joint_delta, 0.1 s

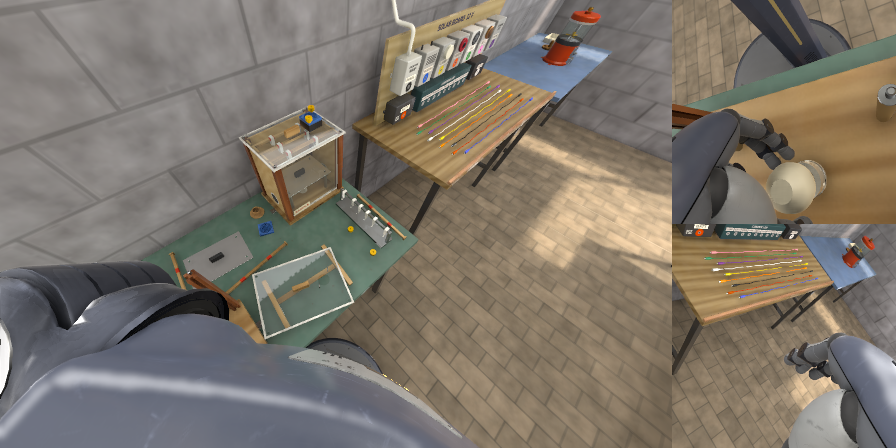R joints -7 125 28 102 111 -65 29, 497 -355 1377, 0 0 -100, 100 0 0, 96, tips 15 -12 123, 21 106 124, 4 106 125, -13 107 122, -28 104 102. L joints -61 0 36 120 45 -78 -131, 5 381 801, 3 39 -92, 8 92 39, 52, tips 15 -13 124, 24 -80 126, 6 -79 126, -10 -42 58, -22 -41 53. Torso joints 823. Base. Head 21 56. Camera 116 25 1522, 52 20 -83, 36 -93 0

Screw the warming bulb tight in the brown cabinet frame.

R500501501500501499500500 L501484523492541546713499t500499500i500500499m500499500r500500504l500501503 B500500500 E499500
